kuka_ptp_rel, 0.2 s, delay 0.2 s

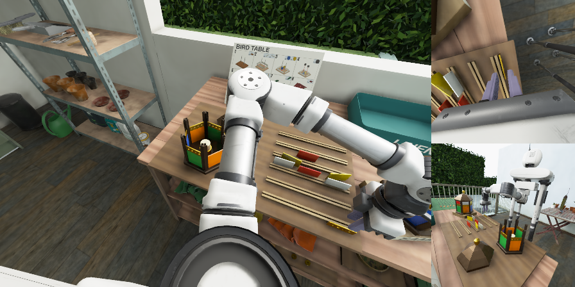R joints -7 105 91 125 78 81 -13, 458 -328 88, -1 1 -100, -97 24 1, 20. Torso joints 638. Base. Camera 247 14 576, 65 12 -75, 18 -98 0

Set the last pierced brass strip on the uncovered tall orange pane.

PTP_REL {A1 0.07, A2 -0.12, A3 0.24, A4 0.00, A5 0.24, A6 -0.13, A7 -0.05}
